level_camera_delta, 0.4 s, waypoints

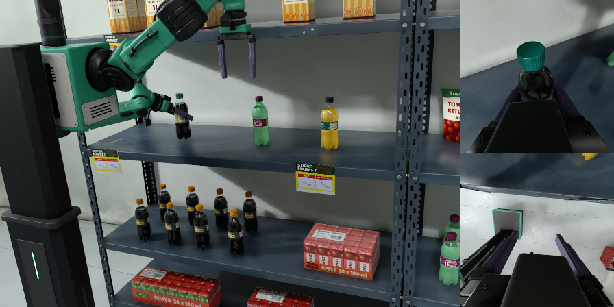R 10 182 1310, 0 100 0, 91 0 -41, 80. L -210 391 1736, 62 53 58, 68 0 -73, 56. Camera 1348, -2 31 95, 100 8 0

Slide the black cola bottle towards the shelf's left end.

R499500499500500500500 L499491500500500500495
